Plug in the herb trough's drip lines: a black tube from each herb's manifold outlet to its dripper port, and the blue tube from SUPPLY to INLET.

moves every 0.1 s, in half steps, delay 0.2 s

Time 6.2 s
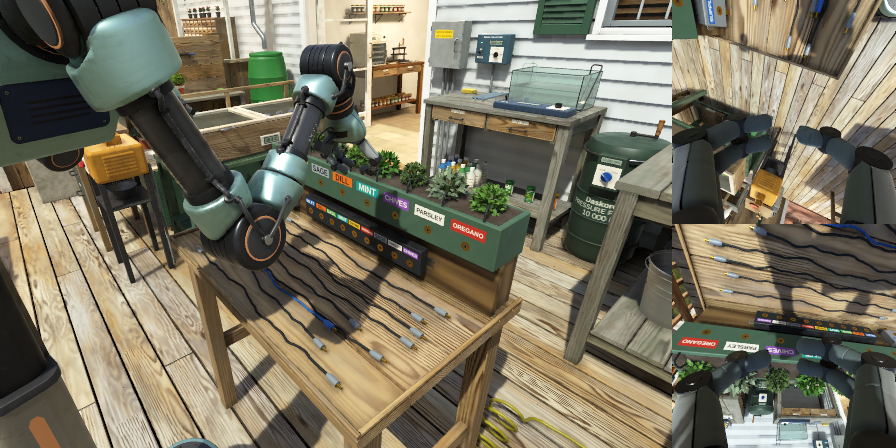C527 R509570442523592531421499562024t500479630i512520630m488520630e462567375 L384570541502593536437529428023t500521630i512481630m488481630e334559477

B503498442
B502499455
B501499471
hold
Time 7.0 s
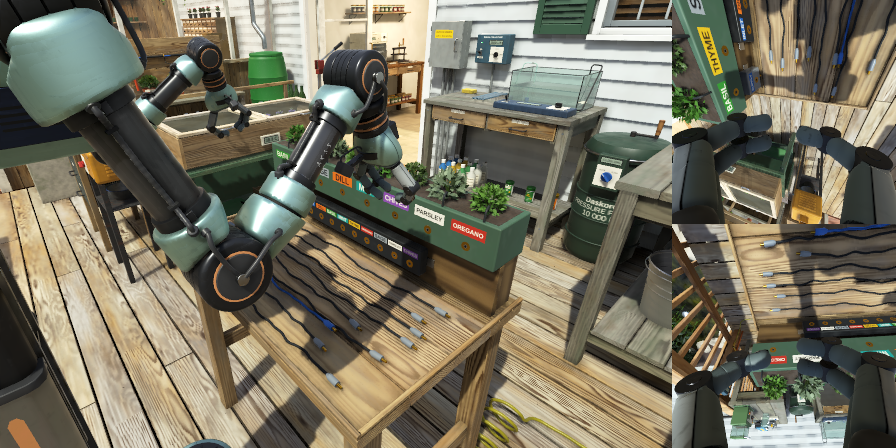C527 R522570412529592525437499578024t500479630i512520630m488520630e460567357 L422571537510594534422528445023t500521630i512481630m488481630e358559485

hold
hold
hold
hold
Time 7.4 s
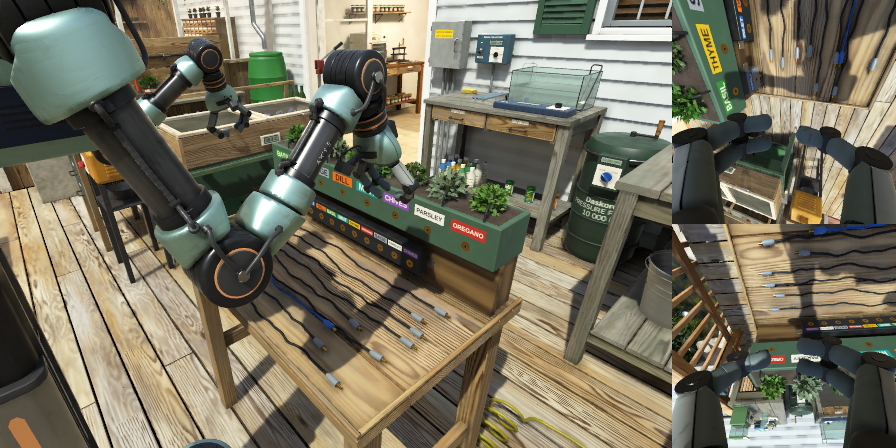C527 R522570413529592524437499578024t500479630i512520630m488520630e460567357 L422571538510594534422528444023t500521630i512481630m488481630e358559485

hold
R498500499
R499506498e501508502 L499506498e502508499
R499518498e502520501 L499516498e502520499
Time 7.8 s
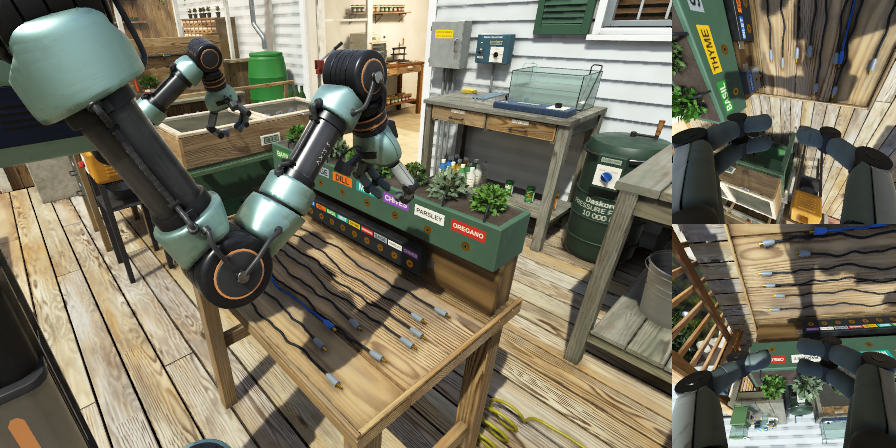C527 R522570413529592524437499578024t500479630i512520630m488520630e460567357 L422571538510594534422528444023t500521630i512481630m488481630e358559485

R499530498e502532501 L499530498e504534499
R499540498e502540501 L499540498e502542499
R499550498e498546499 L499550498e501548496
R499554498e494546498 L499552498e499548496
